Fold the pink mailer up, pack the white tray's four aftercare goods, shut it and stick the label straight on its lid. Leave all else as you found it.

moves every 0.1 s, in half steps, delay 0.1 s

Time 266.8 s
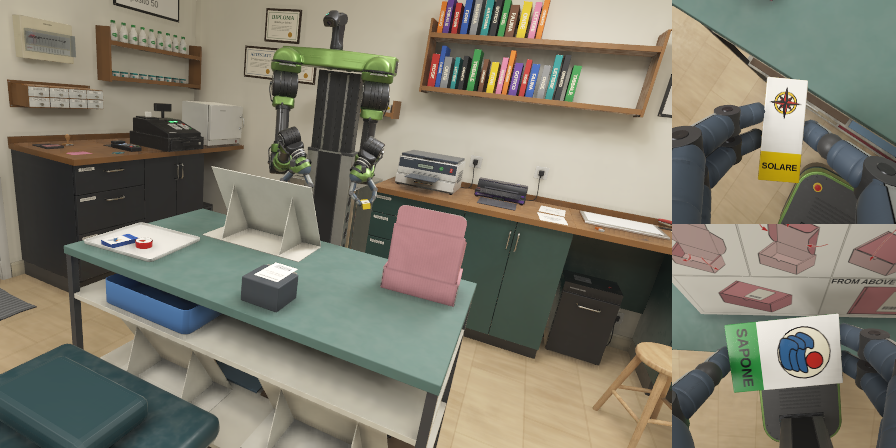C517 R474598662491595470404500528075t500455645i512546647m488546646e444585759 L546597661524585454403523491025t500521645i512478646m488478647e545587765

B511570496
B511571496
B511572497
B512573496
B512573496
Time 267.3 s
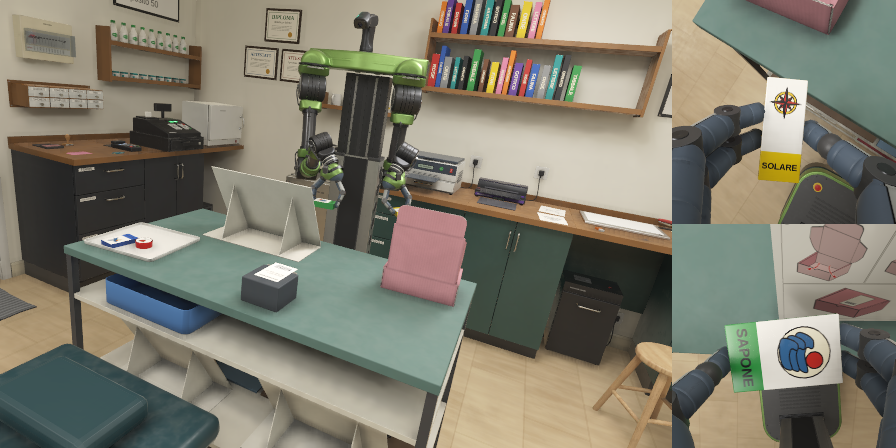C517 R507598646490595471404500530075t500455645i512546647m488546646e477585744 L578597644524585454403523492025t500521645i512478646m488478647e578587749

B511572496
B511572497
B511571497
B511570496
B511569496
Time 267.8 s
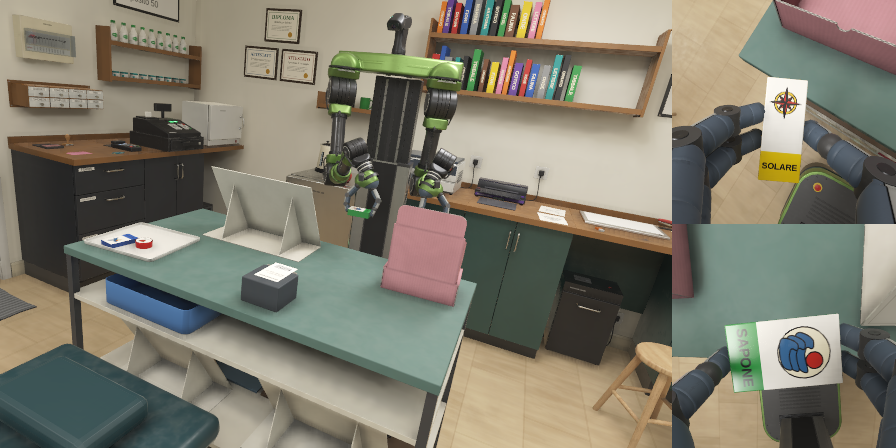C517 R539598630490595471405499531075t500455645i512546647m488546646e511585728 L611597626523585453403523493025t500521645i512478646m488478647e612587731

B511568497
B511566497
B510563497
B510561497
B509558497
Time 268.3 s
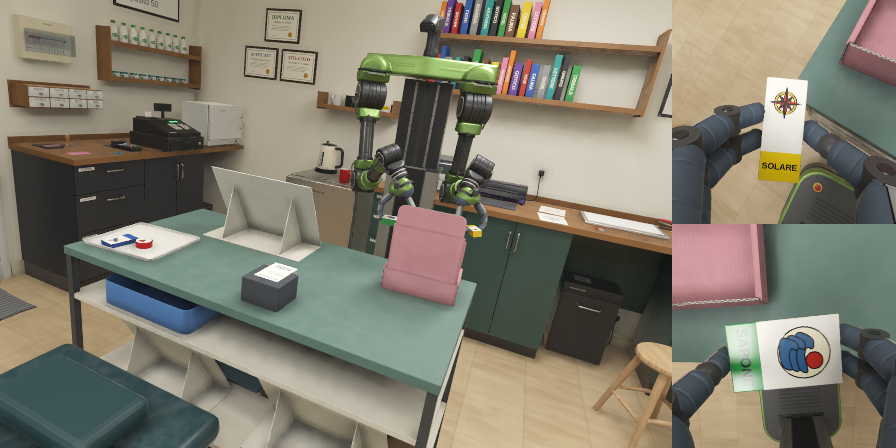C517 R569598614490595471405499532075t500455645i512546647m488546646e542585713 L640597610522585453403523495025t500521645i512478646m488478647e643587714

B509555497
B508552497
B508549497
B507545498
B506541498
